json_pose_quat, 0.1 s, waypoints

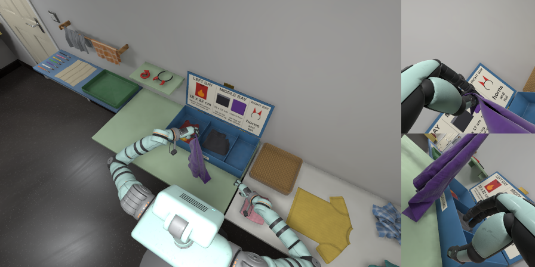R 394 -72 201, 21 36 -91, 46 79 42, 43, tips 12 11 104, 18 68 106, 3 67 106. L 436 220 458, 46 -28 -85, -72 44 -53, 0, tips 11 -39 102, 18 -44 105, 2 -42 104. Base. Camera -79 -102 1385, 48 28 -83, 51 -86 1
{"right": {"position": [0.394, -0.072, 0.201], "rotation": [0.057, 0.254, 0.943, 0.206], "gripper": 0.043, "thumb": [0.012, 0.011, 0.104], "index": [0.018, 0.068, 0.106], "middle": [0.003, 0.067, 0.106]}, "left": {"position": [0.436, 0.220, 0.458], "rotation": [0.137, -0.469, 0.838, -0.242], "gripper": 0.000, "thumb": [0.011, -0.039, 0.102], "index": [0.018, -0.044, 0.105], "middle": [0.002, -0.042, 0.104]}, "base": [0.000, 0.000, 0.000]}

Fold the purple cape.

{"right": {"position": [0.391, -0.066, 0.208], "rotation": [0.064, 0.261, 0.937, 0.222], "thumb": [0.013, 0.012, 0.105], "middle": [0.004, 0.067, 0.106]}, "left": {"position": [0.437, 0.224, 0.482], "rotation": [0.145, -0.478, 0.828, -0.254], "thumb": [0.017, -0.064, 0.088], "index": [0.016, -0.024, 0.095], "middle": [0.004, -0.035, 0.099]}, "base": [0.000, -0.001, 0.000]}
